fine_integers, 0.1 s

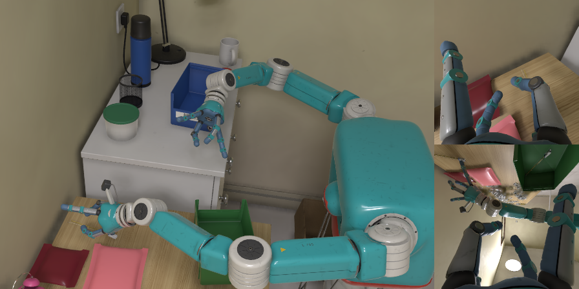R 533 -28 252, 12 92 -39, -70 35 62, 24, tips 0 -19 123, 95 0 110, 0 19 123, -95 0 110. L 806 170 84, 84 -20 -50, 3 -91 41, 24, tips 0 19 123, 92 0 112, 0 -19 123, -94 0 111. Camera 439 1081 1068, 4 -80 -59, -99 -11 9
53296,-2752,25197,-7850,21173,13340,2391,0,-1858,12306,9464,0,11001,0,1873,12308,-9460,0,11004,80556,17027,8380,24351,3189,13223,2418,0,1865,12302,9228,0,11198,0,-1894,12315,-9397,0,11060

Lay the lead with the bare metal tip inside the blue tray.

53367,-2748,25149,-7843,21187,13349,2396,0,-1861,12302,9623,0,10848,0,1884,12305,-9623,0,10848,80434,16964,8099,24370,3168,13286,2442,0,1872,12302,9597,0,10826,0,-1878,12315,-9607,0,10836
